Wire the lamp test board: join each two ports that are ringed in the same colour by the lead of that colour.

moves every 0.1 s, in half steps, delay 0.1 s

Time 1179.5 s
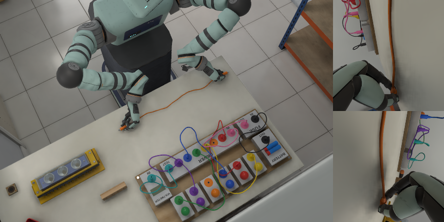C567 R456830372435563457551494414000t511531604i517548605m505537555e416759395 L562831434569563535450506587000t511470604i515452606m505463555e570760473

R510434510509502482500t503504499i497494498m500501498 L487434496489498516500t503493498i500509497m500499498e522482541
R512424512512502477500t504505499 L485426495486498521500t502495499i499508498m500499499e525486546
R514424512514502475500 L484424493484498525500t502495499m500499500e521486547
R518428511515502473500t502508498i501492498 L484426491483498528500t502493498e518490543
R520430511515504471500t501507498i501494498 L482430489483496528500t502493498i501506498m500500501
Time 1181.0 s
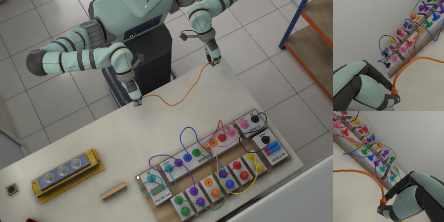C567 R474789383502600496539496408001t512529604i513549605m505537555e389755405 L545789424503600497439505579002t512472604i513452606m505462555e580753499

R521480514515502469500 L478480490481498528500
R521482514517502468500 L478482490481496528500
R521484514517502468500 L478484490481496530500
R519486515515502471500 L478486492483498528500
R515490514510502478500 L483490495486498521500
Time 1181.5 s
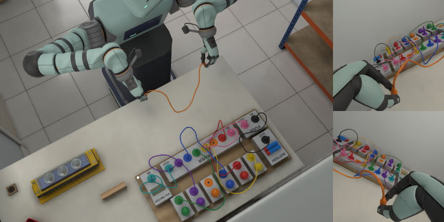C567 R481785386531594511536499407001t512529604i513549605m505537555e385758405 L538784420476595479436501577002t512472604i513452606m505463555e583756502

R510492510508502486500 L489492496490498514500
R505494505 L494496499495500507500
R500496502502500498500
hold
hold
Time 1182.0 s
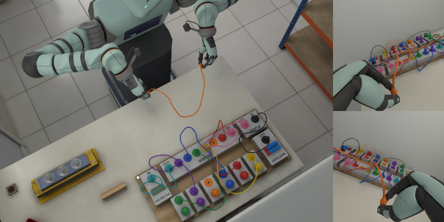C567 R483783388540591515535500406001t512529604i513549605m505537555e384759405 L535783419468591473435500576002t512472604i513452606m505463555e584758503

B504500500
Rt500505499i501494498 B515499500
B529498501
B539498501
B542498501
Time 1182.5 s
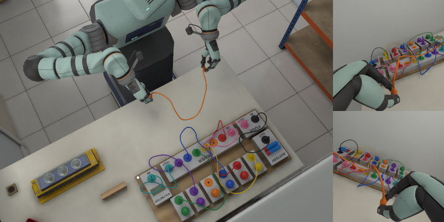C567 R487783381540591515535500406002t512528604i514549605m505537555e387759399 L539783412468591472435500576002t512472604i513452606m505463555e587758497

L500496500 B538498501
B527498501
B512499500
hold
hold
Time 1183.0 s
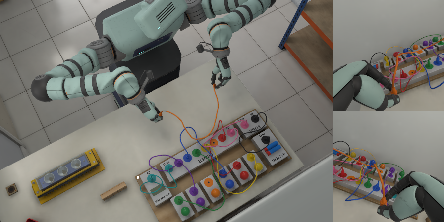C567 R494784367540591515535501406002t511529604i514549605m505537555e394759384 L546784397468591473435500576002t512472604i513452606m505463555e594757483

hold
hold
hold
hold
hold
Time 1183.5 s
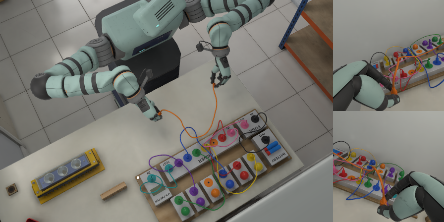C567 R494784367539591515535501406002t511528604i514549605m505537555e394759384 L546784398468591473435500576002t512472604i513452606m505463555e594758483

hold
hold
hold
R507498493500502500500 L504500491
R513500481500504498500 L508502478498500502500
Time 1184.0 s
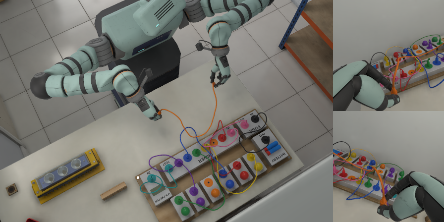C567 R494784367540591515535500406002t511528604i514549605m505537555e394759384 L546783398468591473435500576002t512472604i513452606m505463555e594758483

R524504467499506496500 L513504461497500505500
R534506453501508494500 L519508448495500505500
R539510446501508494500t500507498 L522512443494500503500t500494498i501508497
R541510446501508494500t500508498i501493498 L522512441495500505500t500492498i501509497m500499499
R541510446499510492500t500509497i501492497m500501499 L522510441495500505500t501491497i502510496
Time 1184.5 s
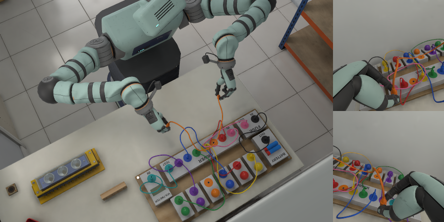C567 R503786355544589514529500404001t511529604i514549605m505537555e401759380 L551786384465589470435500576002t511472604i513453606m505463555e595761476

R542510443499512492500t501510497i501490497m500501498 L522508441495500505500t501489497i502510496m500499498
R542512441501510492500t502511496i502489496 L522508441493498505500t501488497i502511496
R544514441501510492500t502512496i502488496e551508480 L522510441493498505500t502487496i502512495
R544518441499512492500e556508482 L522510441494500503500m500500499
R544518441499512492500e556514482 L522510441494500503500
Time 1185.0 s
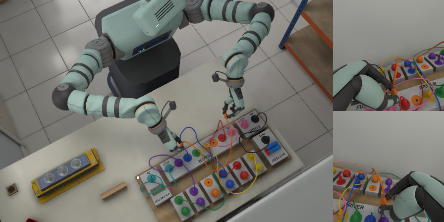C567 R514790340550586511521500402001t511530604i514549605m506538553e414761375 L556789369461586467435499576002t511472604i514453606m505462553e593767466

R542520441501512492500 L520510441493500505500
R542524441501512492500 L520510441493500505500
R542526441499512492500 L522508441495500505500
R541530444499510492500 L522508441495500505500
R536536451499510492500 L520510441493498505500
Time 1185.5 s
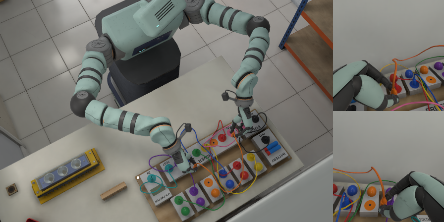C567 R527798321557582505510500400001t510530604i513549605m506538553e428766370 L563793350456582464436499577002t511472604i514453605m506462553e589774455

R533540457499510494500 L519510440493498505500
R526542467501510494500 L522508441494500503500
R518544476501508494500 L520508443494500503500
R508534486499506496500t503509497i502490496 L512504457494498503500
R502522498t502506499i501493498e516510499 L507502474
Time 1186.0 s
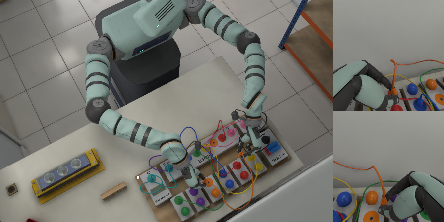C567 R535810311561579502502501400001t510530604i513549605m506538553e440774368 L569797333452579461436499576002t511472604i514453605m506462553e580780442

Rt502505499i501495499 L502498491496500501500t503490497i501510497
R499498504m500500501 L500496502t502493498i500507498
Rm500499502 Lt502494498i500506498m500500501
R500498502i500494498
Lm500501502
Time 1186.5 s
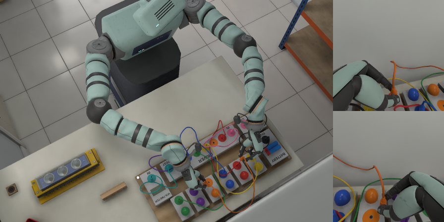C567 R535813310561579501501500400002t511529604i514549606m506537554e440775368 L570797330452578459435500576002t511472604i513452606m506462553e577781439

R505498507498500498500
R512498512
R519500513498500498500
R521502512
R514508512498500500500
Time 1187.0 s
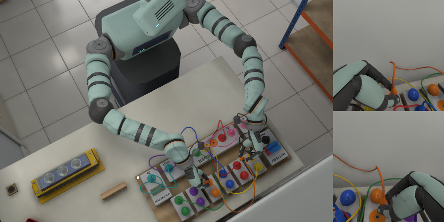C567 R538813312562578500501499400001t511529605i513549606m506537555e442775368 L570797330452578459435500576002t512472604i513452606m506463555e577781439

R505510507
R499508504
R499504504
R498502502
R498504502
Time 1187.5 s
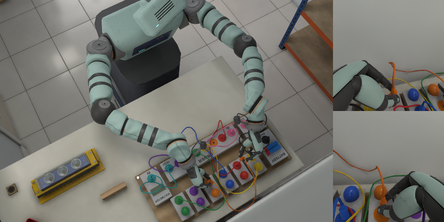C567 R540816313562578499501498400001t511529605i513549606m506537555e444776368 L570797330452578459435500576002t512472604i513452606m506463555e577781439

R499504504
R499506504
Rt500507498i501493498
Rt499508497i501492497 L498498502
Rt500509497i502491497m500501499
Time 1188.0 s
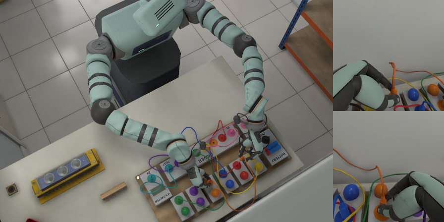C567 R540817313562578499501498400001t512529605i513549606m506537555e444777368 L570797330452578459435500576002t512472604i513452606m506463555e577781439

Rt500510496i502490496m500501498
Rt500513496i502488495
R498504502t501519493i503482492
R498508500t501521492i503480491
R498510500i504480491
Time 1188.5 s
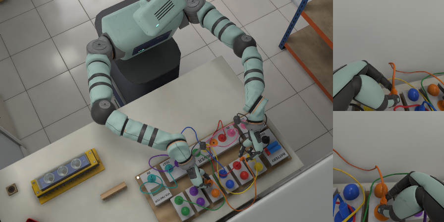C567 R540818313562578499501498400001t512529604i513548605m506538553e444777368 L570797330452578459435500576002t512472604i513452606m506463555e576782439

R500514500
hold
hold
hold
hold
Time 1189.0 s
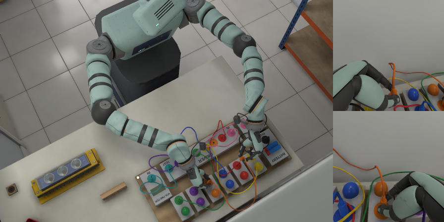C567 R540819313562578499501498400001t512529604i513548605m506538553e444778367 L570797330452578459435500576002t512472604i513452606m506463555e576782439

R498502502t501519492i504482492 L493496507
R498500502t500517493i503484493 L488496512
R500498500t500516494i503485494 L483494519
R500496500t500512496i502489496 L476494527502500500500t500494499m500500501
R498496502t500504499i500496499 L473494531e517490517
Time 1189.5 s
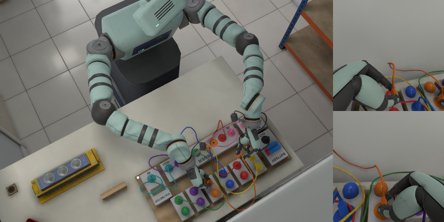C567 R540819313562578499501498400001t512529604i514548605m506538553e444778367 L567797333452578459435500576002t512472604i513452606m506463555e579781441

R498496502t501500500i499500500 L471496532e515486516
R498494502t500499500i499501500 L471496532t501492498i502508498
Rt501499500i500502500 L471496532t501491497i502509497m500500499
R492490503t501499500i500502500 L469500532t501494498i501506498
R486480503t501496500i500505500m500500501 L470500534t501493498i500507498
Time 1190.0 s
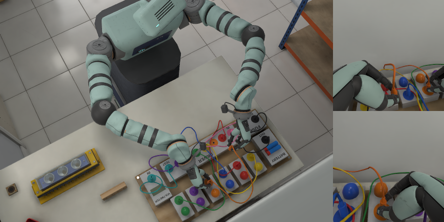C567 R540818313562578499501498400005t512527605i513550605m506538553e444778367 L560797341453578459435500576002t511472604i514452606m506463555e584777448

R478464502m500501503 L470504534502500500500t501494498i500506498
R472446505500498500500m500499505 L471506532t501493498i501507498
R477428510500492500500m500499503 L473510529t501494499
R488422521502486500500m500499505e487476506 L474516527502502498500i501506498m500500501
R489440541502478500500m500500504e478482504 L478522524
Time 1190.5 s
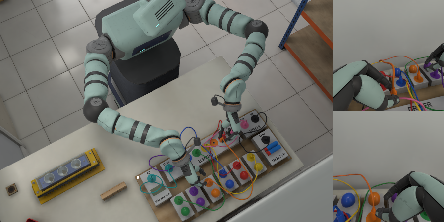C567 R535805314562578502505498400010t512523604i513555605m506537557e438773368 L552799349453579460435500576002t511472605i514452606m506463555e588776452

R489462561502468500500m500500504e465492500 L483524519
R490476567502466500500 L486526515
R489488561502470500500 L492526510
R492496546502478500500 L497518505
R497498529502486500500 L498510502
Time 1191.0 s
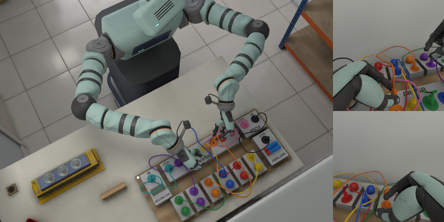C567 R532797329560578519531499405010t512523604i513555605m506537562e429769369 L548807353453579460435500576002t511472605i513452606m506463556e590778454

R499498516 L498504502
hold
hold
hold
L500506502
L500514502
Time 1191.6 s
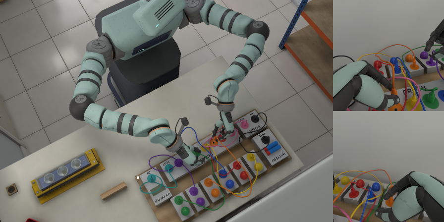C567 R532797332559578522535500406010t512523604i513555605m506537562e427770369 L548808353453579460435500576002t511472605i513452606m506463556e590779454

L498518502
L498518502
R498498502 L498516502
L500512502
L500508502
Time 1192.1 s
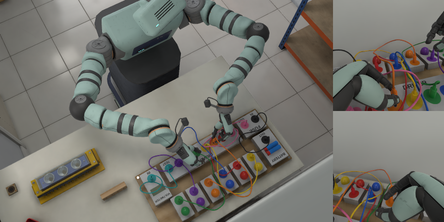C567 R532797332559578522535500406010t512523604i513555605m506537562e427770369 L548813353453579461435500576002t511472605i513452606m506463556e591782454

L498504502
L498504502
L501506504
L501506504
L500506502t501492498
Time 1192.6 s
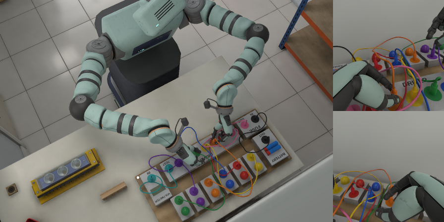C567 R532797332559578522535500406010t512523604i513555605m506537562e427770369 L548816353453579460435500576002t511472605i513452606m506463556e591783454

Lt501491497i501507498m500500499
Lt501490497i501509497m500499498
Lt500492497i501508497
Lt501491497i502510497
Lt501489496i502510496m500500499
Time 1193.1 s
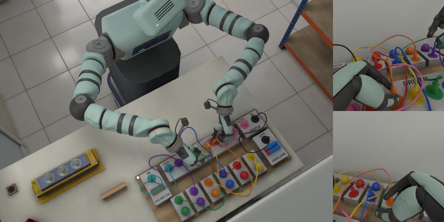C567 R532798332559578522535500406010t512523604i513555605m506537562e427770369 L548817353453579460435500576002t512472604i513452606m506462554e591784454

L498500502t501484494i503516494
L498504502t502479491i504521490
L500508502t502479491
L500512500
Li504521490
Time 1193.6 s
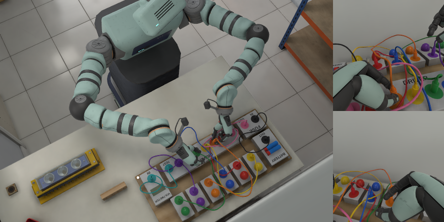C567 R532797332559578522535500406010t512523604i513555605m506537562e427770369 L549817353453579460435500576000t511470604i513452606m506462553e591784454

hold
hold
hold
hold
hold
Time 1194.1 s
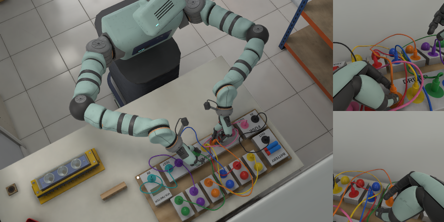C567 R532797332559578522535500406010t512523604i513555605m506537562e427770369 L548818353453579460435500576000t512470604i514453606m506462553e591785453

hold
hold
hold
hold
L498504502
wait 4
L496502503t503481493i503520491
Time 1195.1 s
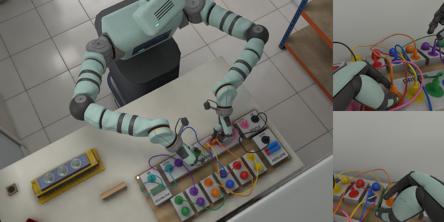C567 R532797332559578522535500406010t512523604i513555605m506537562e427770369 L548818353453579460435500576000t512470604i514452606m506462553e591785453

L496500503t502486495i502515494
Lt501495499i501505499
L496498503t500501500i500499500
Li500499500
L498496502t500502499i500499499
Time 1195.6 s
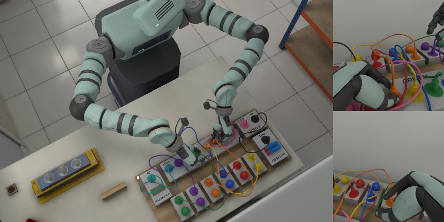C567 R532797332559578522535500406010t512523604i513555605m506537562e427770369 L548818353453579460435500576002t512471604i514451606m506462553e591784453

L505492507t500502500i500498500
L513486514t500505500i499494499m500500501e506490511
L520480521t501505501m500499503
L525474524t501503501m500500504
L527466526m500501508
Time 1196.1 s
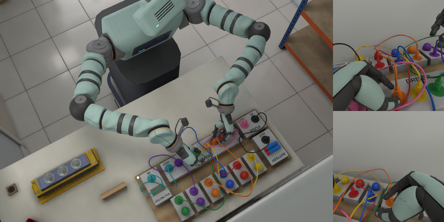C567 R532797332559578522535500406010t512523604i513555605m506537562e427770369 L551816355453579460435500576010t512476604i513446605m506462554e593782456

L525460524m500501506
L515460516m500501503
L508464509m500500501
L503476504
hold
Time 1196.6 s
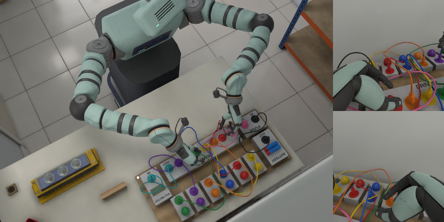C567 R532797332559578522535500406010t512523604i513555605m506537562e427770369 L556807360453579460435500576011t512477605i513444605m506463561e595778462

hold
L498498502m499500501
hold
Lt500503500i499496501
Lt500513501i499485502
Lt500525500i499474500
Lt500528499i500473498
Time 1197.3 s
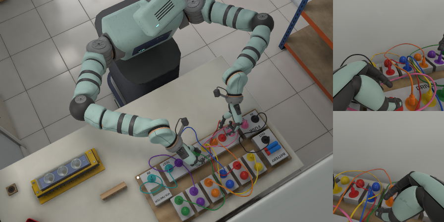C567 R532797332559578522535500406010t512523604i513555605m506537562e427770369 L556806360453579461435500576018t512481605i512438606m505463562e595778462

Lt501521498i501482497
hold
hold
hold
L498498502503498495500t500494501i500503501
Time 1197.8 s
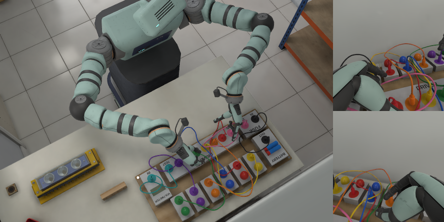C567 R532797332559578522535500406010t512523604i513555605m506537562e427770369 L556806360453579461435500576060t513510604i513411604m505463562e595778462

L496498501508496490500t500490499i500508502
L492500499516494485500t500487494i500511497
L489504498518492478500t500487488i500512491
L489504496520490476500t500490488i500511486
L491504498522490476500t500490492i500509490
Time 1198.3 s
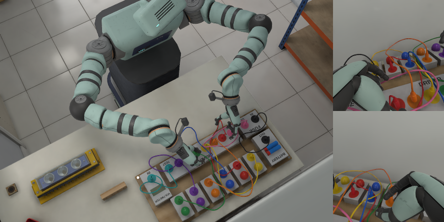C567 R532797332559578522535500406010t512523604i513555605m506537562e427770369 L555807359464587467432500573039t513495598i513424602m505463562e591774458

L491504498522492476500t500490496i500510495
L489506496522492474500t501491499i501510499
L487506496520490474500t501491500i501511500
L487508496520490476500t500500499i500501499
L486510492520492476500t499505500i500502500
